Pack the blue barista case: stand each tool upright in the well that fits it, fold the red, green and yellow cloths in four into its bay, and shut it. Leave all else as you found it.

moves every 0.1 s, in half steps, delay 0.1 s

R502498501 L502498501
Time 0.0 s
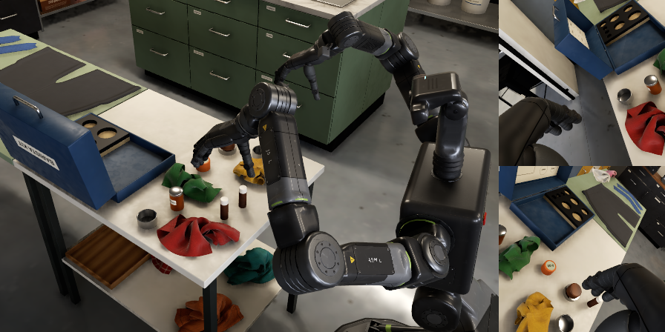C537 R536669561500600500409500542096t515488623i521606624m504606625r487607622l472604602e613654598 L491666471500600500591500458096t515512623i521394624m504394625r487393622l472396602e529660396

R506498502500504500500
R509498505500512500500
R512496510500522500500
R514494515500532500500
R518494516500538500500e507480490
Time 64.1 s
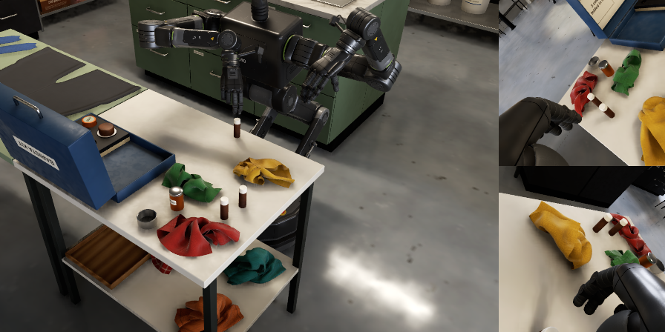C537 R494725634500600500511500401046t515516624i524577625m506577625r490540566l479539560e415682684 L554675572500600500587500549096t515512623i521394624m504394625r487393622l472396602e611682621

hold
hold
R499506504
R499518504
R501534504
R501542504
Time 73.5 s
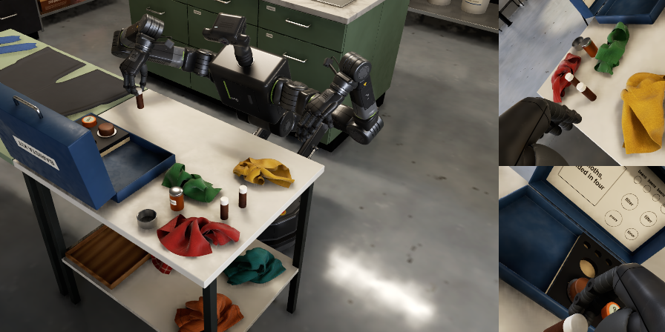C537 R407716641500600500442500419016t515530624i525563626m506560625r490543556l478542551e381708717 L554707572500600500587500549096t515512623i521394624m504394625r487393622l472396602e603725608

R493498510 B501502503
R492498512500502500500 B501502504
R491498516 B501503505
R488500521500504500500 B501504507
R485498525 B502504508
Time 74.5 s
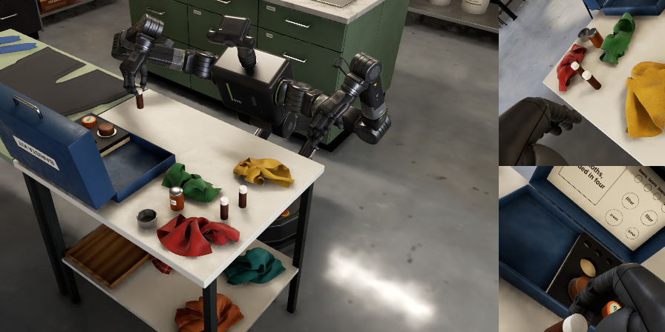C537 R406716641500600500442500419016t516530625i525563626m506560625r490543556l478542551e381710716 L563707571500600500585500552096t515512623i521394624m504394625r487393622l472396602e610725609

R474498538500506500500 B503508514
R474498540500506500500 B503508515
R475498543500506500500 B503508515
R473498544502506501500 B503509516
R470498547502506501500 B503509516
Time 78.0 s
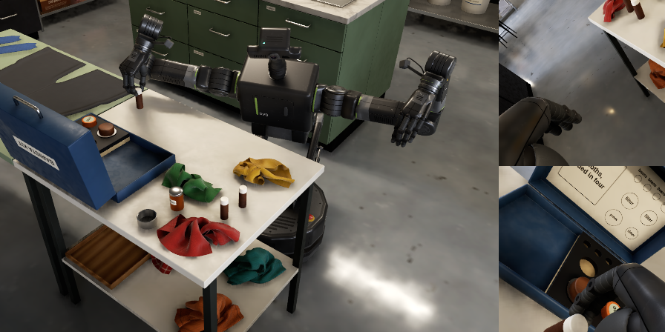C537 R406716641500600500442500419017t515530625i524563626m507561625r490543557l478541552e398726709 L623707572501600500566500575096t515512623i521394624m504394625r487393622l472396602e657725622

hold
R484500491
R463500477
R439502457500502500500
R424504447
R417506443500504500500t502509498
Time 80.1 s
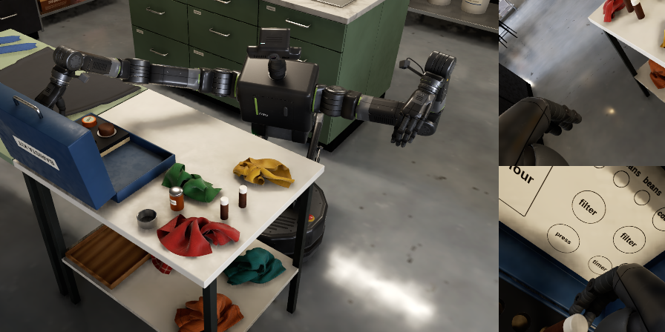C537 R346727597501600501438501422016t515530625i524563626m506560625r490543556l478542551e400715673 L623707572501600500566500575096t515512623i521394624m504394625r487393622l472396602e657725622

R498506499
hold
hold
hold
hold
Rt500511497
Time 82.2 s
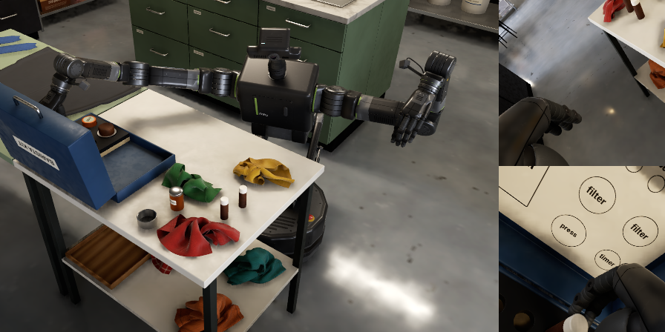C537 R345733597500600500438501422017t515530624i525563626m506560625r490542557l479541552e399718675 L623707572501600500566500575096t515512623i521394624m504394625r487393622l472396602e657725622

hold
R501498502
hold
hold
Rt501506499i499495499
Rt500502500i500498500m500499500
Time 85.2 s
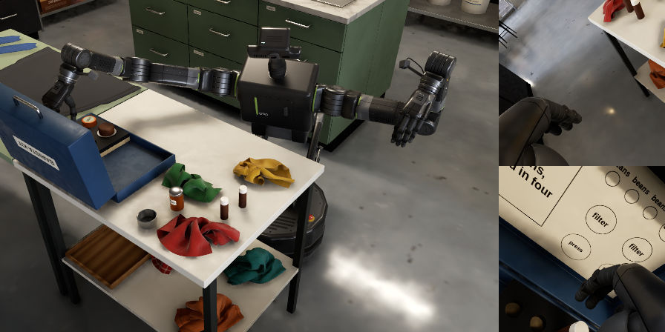C537 R355723596500600500441500419059t515510625i524585625m507585625r490540566l479539560e399715676 L623707572501600500566500575096t515512623i521394624m504394625r487393622l472396602e657725623

R595496446501480498500e508494479
R596500441501480498500
R596500441500480500500
R596500441498480499500
R596500441498480499500
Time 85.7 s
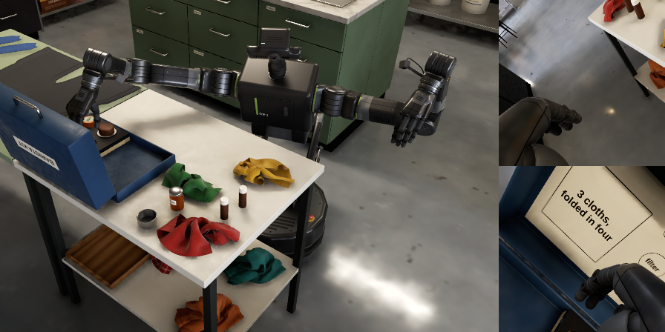C537 R379723583500600500455500411060t515510625i524585625m507585625r490540566l479539560e400714672 L623707572501600500566500575096t515512623i521394624m504394625r487393622l472396602e657725622

R594500440500480500500e516486453
R595498438500478500500
R596498441500478500500
R594500442501480498500
R596500441499480498500
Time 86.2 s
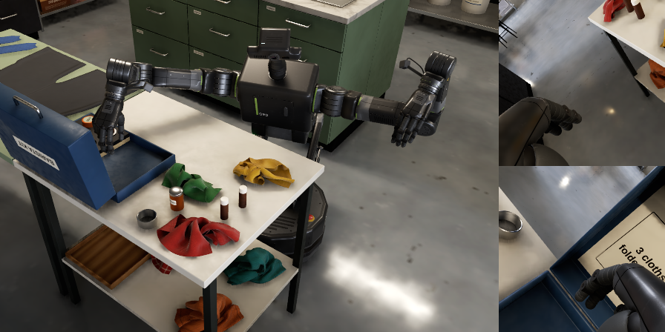C537 R404723568499600500473500404060t515510625i524585625m507585625r490540566l479539560e405712660 L623707572501600500566500575096t515512623i521394624m504394625r487393622l472396602e657725622

R594500440498480499500e535486444
R594500442498480499500 Le499500498
R594498442500478500500
R592504441500480500500
R593500439498480499500
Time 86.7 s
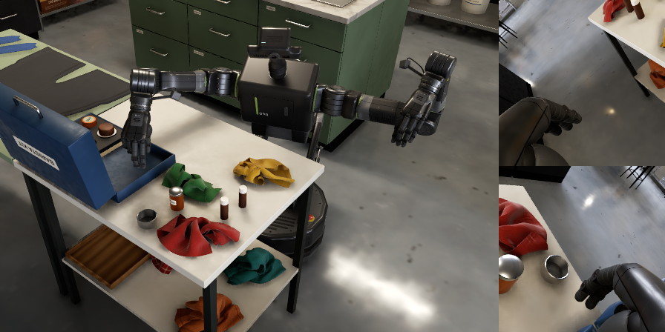C537 R428724552500600500491500400060t515510625i524585625m507585625r490540566l479539560e414710645 L624707572501600500566499575096t515512623i521394624m504394625r487393622l472396602e657725622

R584506447498482499500e551496446
R572512454500484500500e548498456
R552514465500488500500e540500464
R536510475498492499500
R518504489
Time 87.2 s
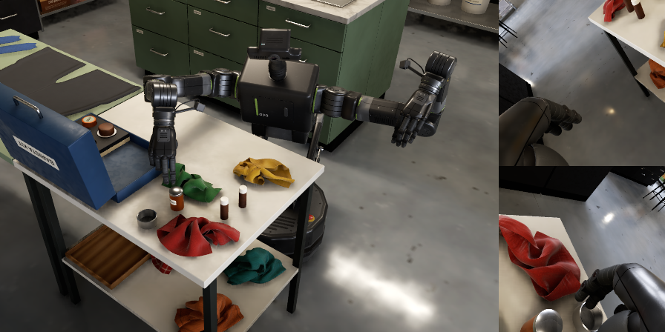C537 R449726538500600501506501400060t515510625i524585625m507585625r490540566l479539560e426709632 L624707572500600500566500575096t515512623i521394624m504394625r487393622l472396602e657725622

R505500497
hold
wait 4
R497498503
hold
R497498503
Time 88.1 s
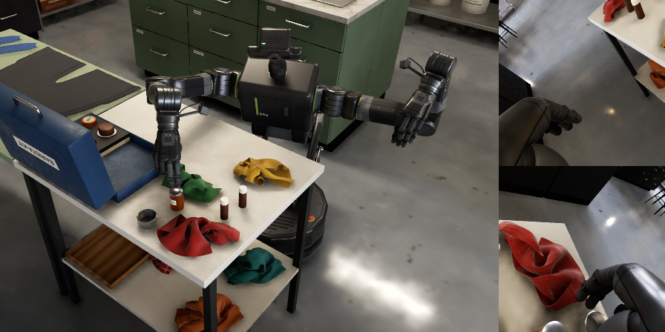C537 R451727536500600500507500400060t515510625i524585625m507585625r490540566l479539560e428709630 L624707572500600500566500575096t515512623i521394624m504394625r487393622l472396602e657725622

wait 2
R499508504
R499520504
R497536503
R497546503
R497550503
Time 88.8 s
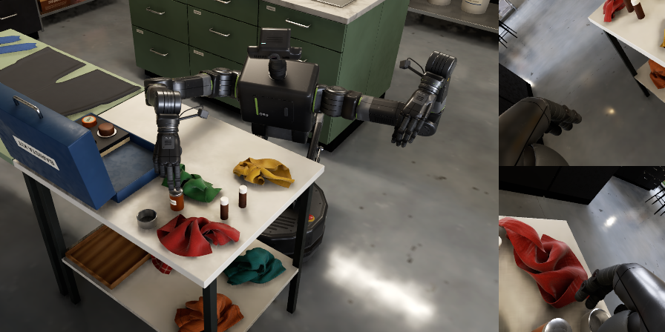C537 R451731537500600500507500400060t515510625i524585625m507585625r490540566l479539560e426711631 L624707572500600500566500575096t515512623i521394624m504394625r487393622l472396602e657725622

R497548503
R497538503
R498528501
R498514501
hold
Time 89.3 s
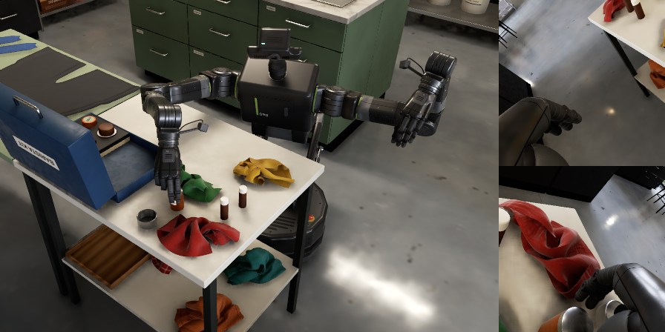C537 R450742537500600500507500400060t515510625i524585625m507585625r490540566l479539560e423718632 L624707572500600500566500575096t515512623i521394624m504394625r487393622l472396602e657725622

hold
hold
Rt500506500i500495500m500495500
hold
Ri500495500m500495500
Rt500504500i500495500m500495500
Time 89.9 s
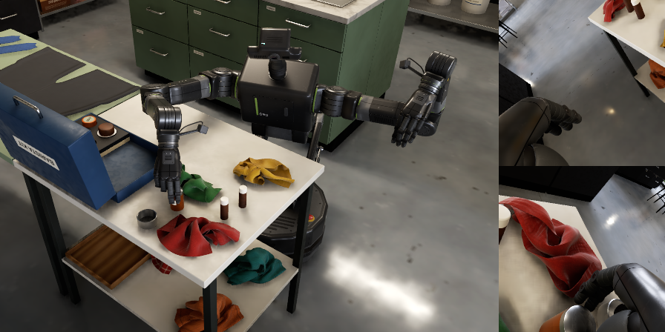C537 R450743537500600500507500400050t515515625i524580625m507580625r490540566l479539560e423718632 L624707572500600500566500575096t515512623i521394624m504394625r487393622l472396602e657725622

Rt500504500i500495500m500495500
Ri500495500m500495500
Rt500504500i500495500m500495500
Rt500504500i500495500m500495500
Rt500501500i500495500m500495500
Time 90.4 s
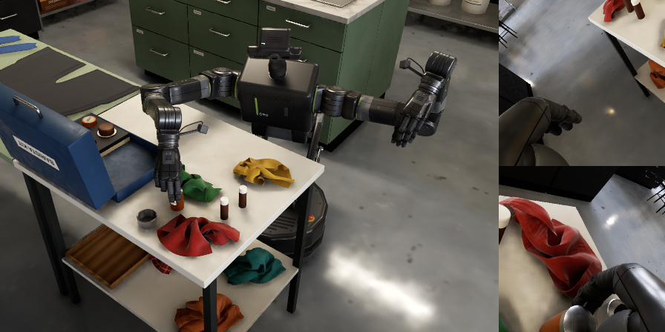C537 R450743537500600500507500400038t515519625i524573625m507572625r490540566l479539560e423718632 L624707572500600500566500575096t515512623i521394624m504394625r487393622l472396602e657725622

Ri500499500m500499500
Rt501506499i499498499m500499499l500500499
Rt501512498i499497499m500498499r500500497l500500497
Rt501514498i499494499m499496499l501500497
Rt501512498m499495499r500500497
Rt501512498i499492499m500494499r500500497l501501498
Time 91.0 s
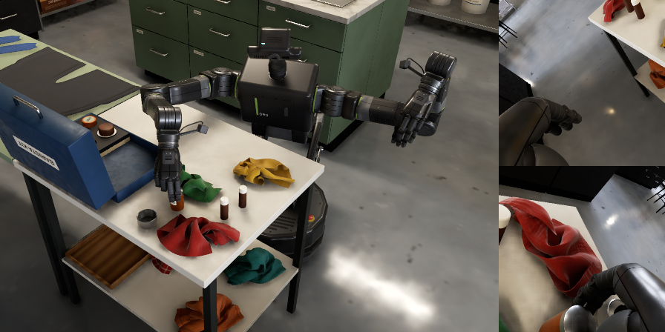C537 R450743537500600500507500400036t515521624i524573625m506571625r490540564l479539557e423718632 L624707572500600500566500575096t515512623i521394624m504394625r487393622l472396602e657725622

Rr500500497l500500498
Rm500495498r500500497l500500498
Rr500500497l500500498
hold
R499496504r500501498l500501498
R499486504
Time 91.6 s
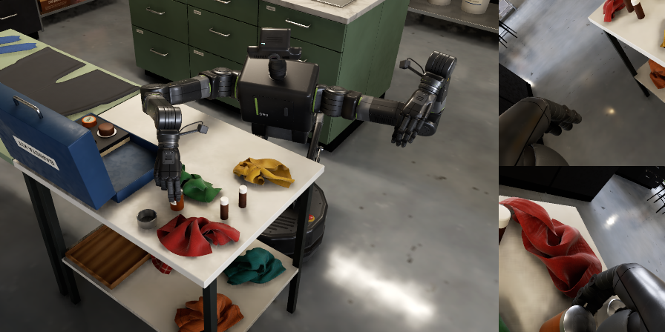C537 R450743537500600500507500400035t515521625i524572626m506570625r491540559l479540554e423718632 L624707572500600500566500575096t515512623i521394624m504394625r487393622l472396602e657725622

R499474502
R501460502r499501499l500501498e515474492
R499448504
R488438511500502500500
R475438520500506500500m500495499r500501499
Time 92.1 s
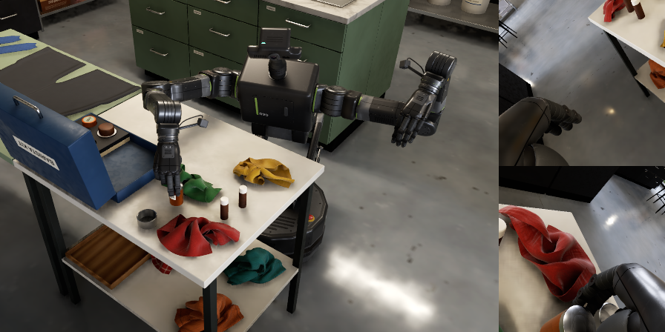C537 R450736537500600500507500400035t515521625i524572626m506570625r490541557l478542551e425714632 L624707572500600500566500575096t515512623i521394624m504394625r487393622l472396602e657725623

R460440530500508500500
R449446539500512500500
R432466553500514500500
R418486566500518500500e448502558
R405496575500518500500e443504569
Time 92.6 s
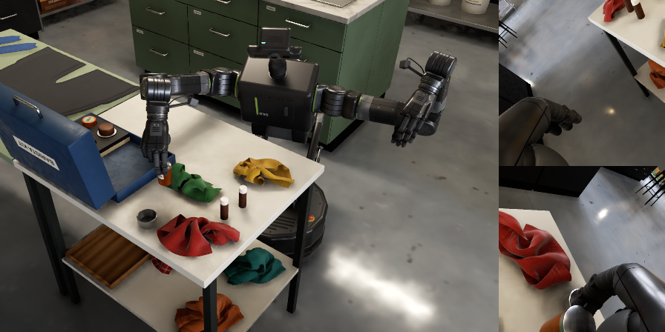C537 R440723544500600500499500400035t515521625i524572626m506571625r490542556l478542551e421709637 L624707572500600500566500575096t515512623i521394624m504394625r487393622l472396602e657725623

R407498575500518500500 Le499500498
R412494572500518500500
R412500572502520501500
R411496570500518500500
R410498572500518500500e468510566
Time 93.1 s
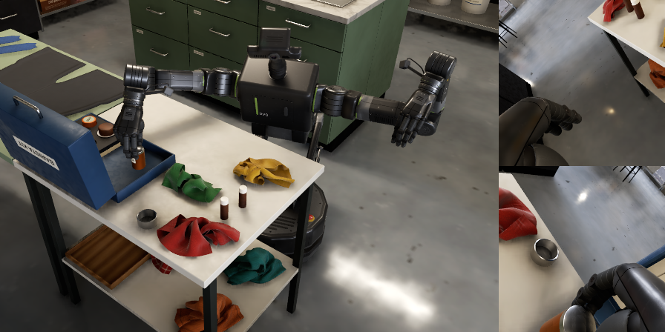C537 R417723563500600500482500402035t515521625i524572626m506570625r490542556l478542551e407711655 L624707572500600500566500575096t515512623i521394624m504394625r487393622l472396602e657725622

R408498573501518498500
R410496574501518498500
R410498572500518500500
R410498572501518502500t500512497m500498499r500501499
R412496572502518501500
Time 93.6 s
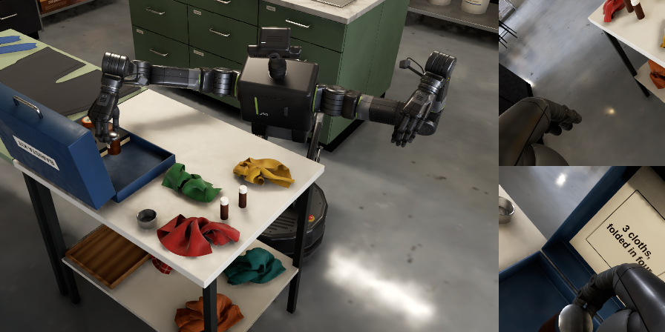C537 R393723581500600499467500406034t515521625i524572626m506569625r490542556l478542551e400715671 L623707572500600500566500575096t515512623i521394624m504394625r487393622l472396602e657725623

R412496572500520500500
R410496572500520500500e495508544
R410498572500518500500e495504540
R411496570500518500500e498504537
R413496569500518500500
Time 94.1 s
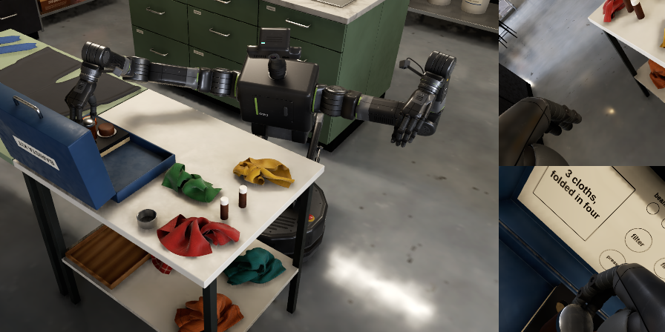C537 R370723599500600500451500413034t513522624i524572626m506570625r490543556l478542551e397718683 L623707572501600500566500575096t515512623i521394624m504394625r487393622l472396602e657725622

R412500558501516502500
R415504540499510502500t502511498i499492498m500497499
R415506519
R420508504500502500500
R433514487
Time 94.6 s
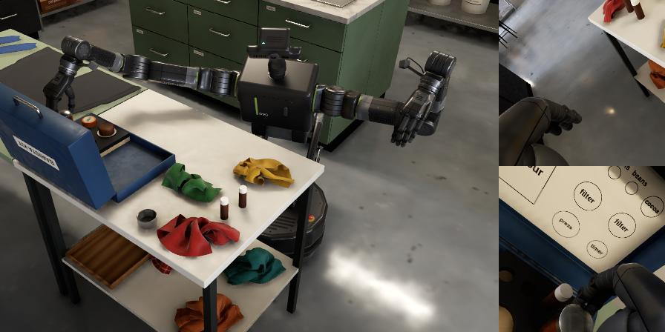C537 R347724611500600500442500419034t513522624i524572626m506569625r490543555l478542551e397718685 L623707572501600500566500575096t515512623i521394624m504394625r487393622l472396602e657725622

R451520475
R466526473
R476526476
R486522485
R494516492
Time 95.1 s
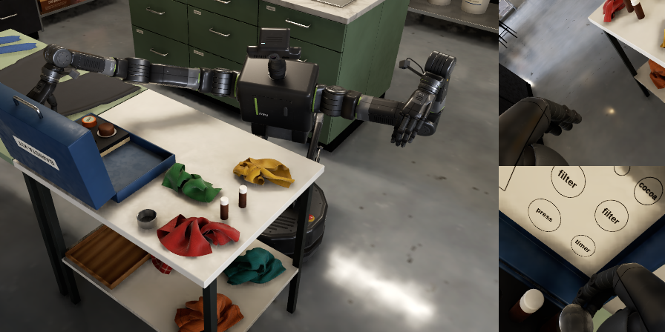C537 R335730606501600500442500419034t513522624i524572625m506569625r490543555l478542551e400714673 L623707572501600500566500575096t515512623i521394624m504394625r487393622l472396602e657725622

hold
R502500501t503511498
hold
R501498502
hold
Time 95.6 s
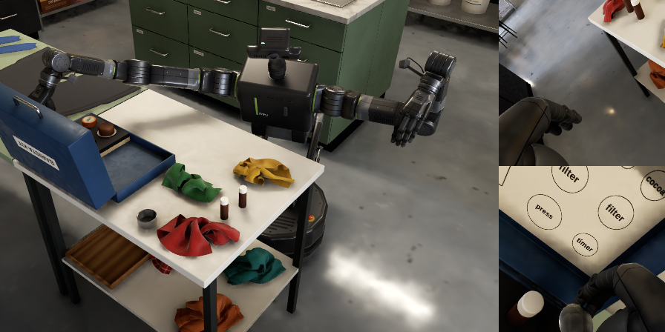C537 R334733605500600500442500419034t515522624i524573625m506569625r490543555l478542551e400715672 L623707572501600500566500575096t515512623i521394624m504394625r487393622l472396602e657725622

hold
hold
R504496501
hold
R504496501
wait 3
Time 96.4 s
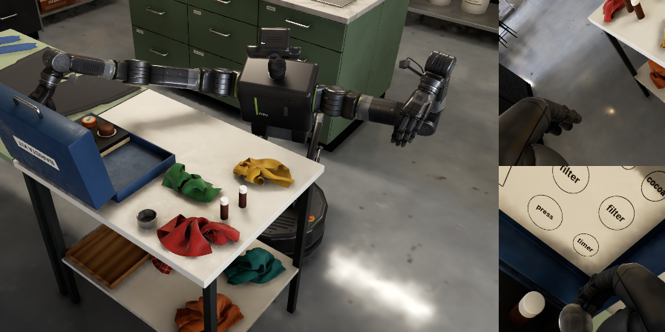C537 R334733605500600500442500419034t515522624i524573625m506569625r490543555l478542551e400715672 L623707572501600500566500575096t515512623i521394624m504394625r487393622l472396602e657725622

R501498502
R499502502
R499506502
R501508502
R501508502
R501508502
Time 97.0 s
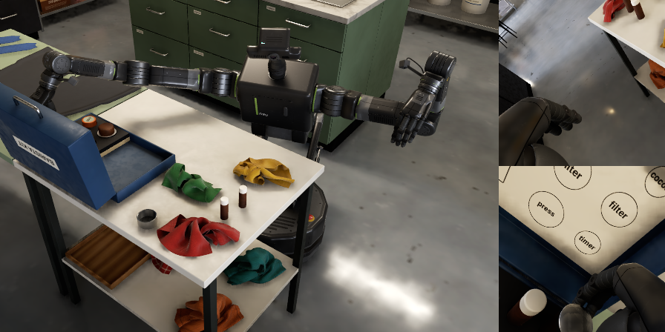C537 R334734605500600500442500419034t515522624i524573625m506569625r490543555l478542551e400716673 L623707572501600500566500575096t515512623i521394624m504394625r487393622l472396602e657725622

R501508502t500511498i499491498
R502508501
R502504501
hold
hold
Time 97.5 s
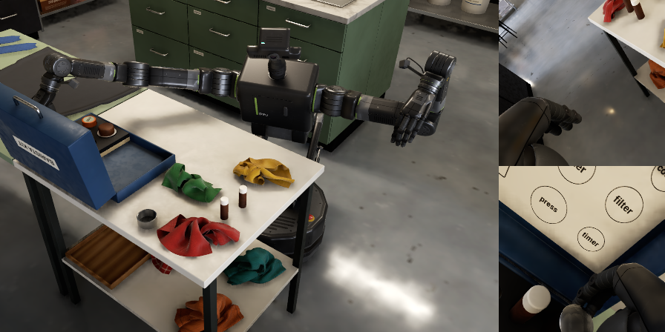C537 R334737605500600500442500419034t513522624i524572625m506569625r490543555l478542551e399718674 L623707572501600500566500575096t515512623i521394624m504394625r487393622l472396602e657725622

Rt501506499i499496499m500499500
Rt501500500i500499500m500499500
Rt500499500i500501500m500501500
Rt500499500i500502500m500502500
Rt500498500i500502500m500503500
Rt500498500i500503500m500503500
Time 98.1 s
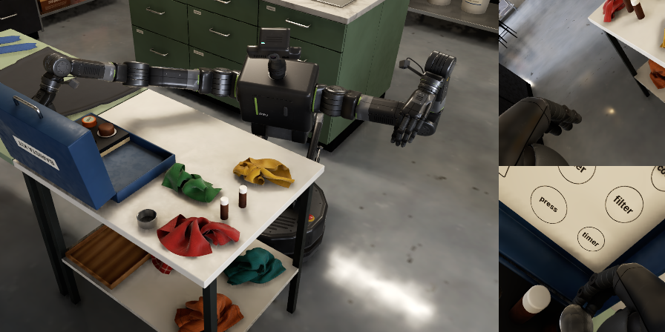C537 R334737605500600500442500419038t513519624i524574625m506570625r490543555l478542551e399718674 L623707572501600500566500575096t515512623i521394624m504394625r487393622l472396602e657725622

Rt501494500i500506500m500508500r500499504l500499503
hold
Rm500506500r500498507l501498506
Rt501499500r500499504l500499503
Rr500500504
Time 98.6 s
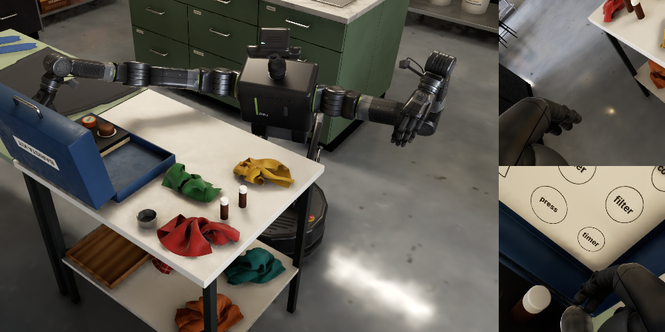C537 R334737605500600500442500419051t514514624i524580625m506579625r490541560l478540554e399718674 L623707572501600500566500575096t515512623i521394624m504394625r487393622l472396602e657725622

Rr500500502l500500502
Rr500500502
Rr500500502
Rl501500502
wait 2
R501480502r500499500
R503462503
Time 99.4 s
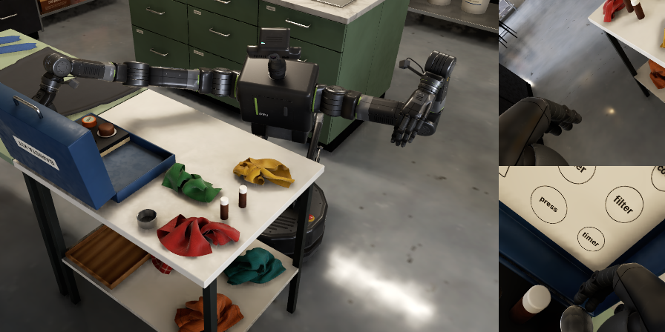C537 R334737605500600500442500419052t515513624i524580625m506580625r490541566l479539559e399718674 L623707572501600500566500575096t515512623i521394624m504394625r487393622l472396602e657725622

R510452503
R517454507
R531456515
R540460520e493496540
R529474515
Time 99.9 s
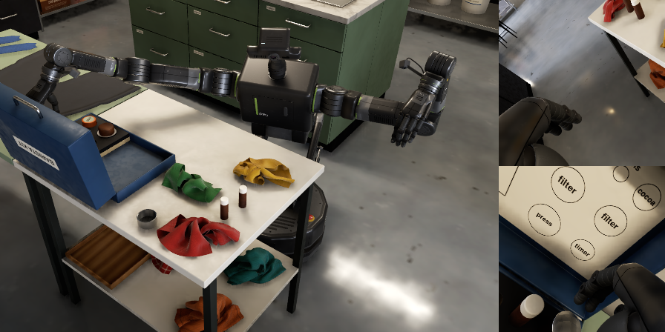C537 R337727606500600500442500419052t515513624i524580625m506580625r490540566l479539559e400714673 L623707572501600500566500575096t515512623i521394624m504394625r487393622l472396602e657725622

R513488506
hold
hold
hold
R520496497t500494500i500506500m500506500
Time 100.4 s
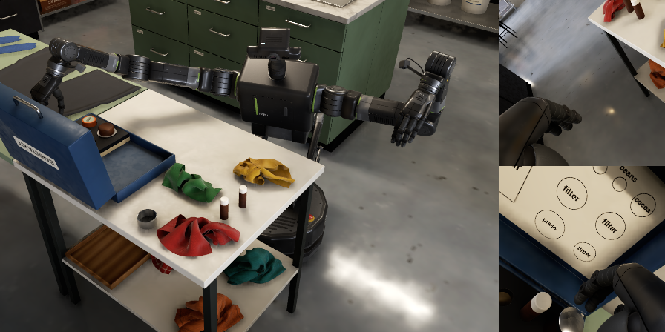C537 R341724607500600500442500419052t515513624i524580625m506580625r490540566l479539559e399714677 L623707572501600500566500575096t515512623i521394624m504394625r487393622l472396602e657725622

R538494490500498500500t500490500i500510500m500510500
R562492480500496500500
R578492475500496500500
R589492467500494500500
R588494461500494500500
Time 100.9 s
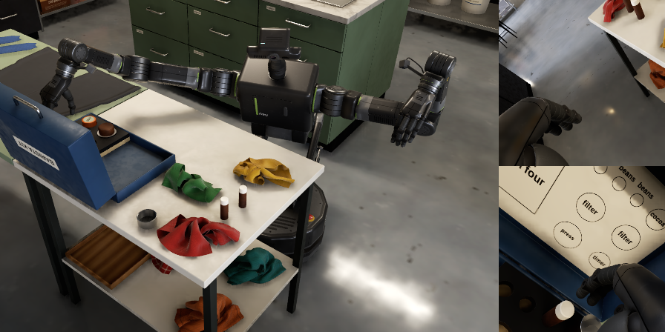C537 R352723604500600500443500418071t515504624i524590625m506590625r490540566l479539559e398716681 L623707572501600500566500575096t515512623i521394624m504394625r487393622l472396602e657725622

R587496450500492500500
R586500440501490498500e508490473
R587502436501490498500
R585500435500490500500
R587500436498490499500
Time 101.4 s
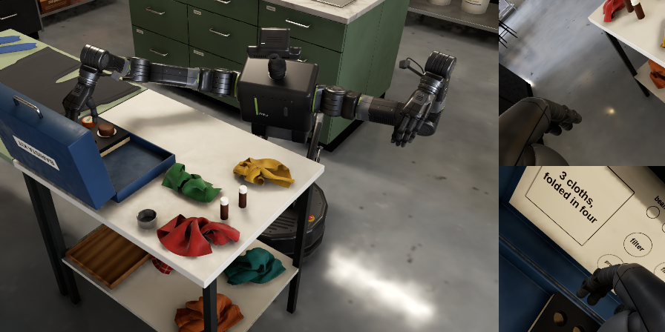C537 R374723590500600500449500414071t515504624i524590625m506590625r490540566l479539559e399715677 L623707572501600500566500575096t515512623i521394624m504394625r487393622l472396602e657725622

R585502435498488499500
R585502435500490500500
R585502435500490500500e521484443
R587502436500490500500e524484445
R585500437498490499500e527486443
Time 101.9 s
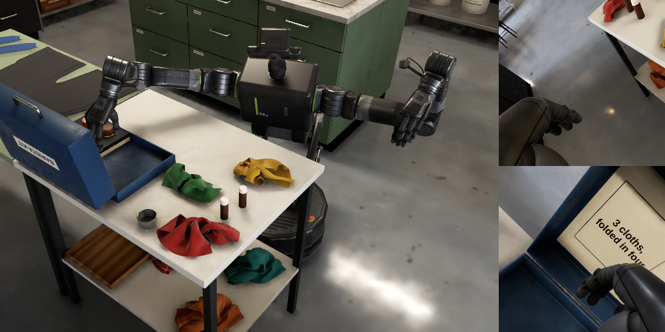C537 R396724573500600500457500410071t515504624i524590625m506590625r490540566l479539559e403713664 L623707572501600500566500575096t515512623i521394624m504394625r487393622l472396602e657725622

R585502437499490498500e530488438
R585502437499490498500e535488437
R585504437500490500500
R581500436500490500500
R566506432500490500500
